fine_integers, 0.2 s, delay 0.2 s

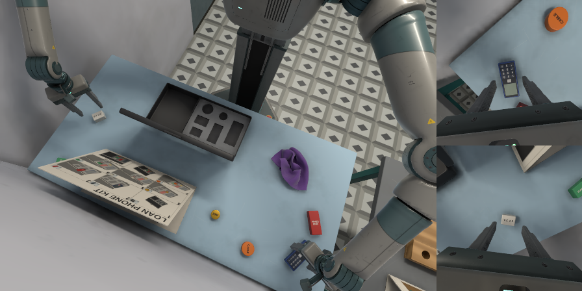R 521 -543 75, 0 0 -100, 79 -61 0, 72. L 707 452 35, 0 0 -100, -48 -87 0, 74. Base. Camera 715 96 903, -30 -10 -95, -39 92 3
52077,-54262,7520,-28170,-13813,-39,7172,70740,45160,3534,30414,-7856,-52,7418,0,0,0

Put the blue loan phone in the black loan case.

52063,-54272,7517,-28171,-13811,-38,7172,70678,45241,2027,30433,-7851,-14,7418,4,-2,-2
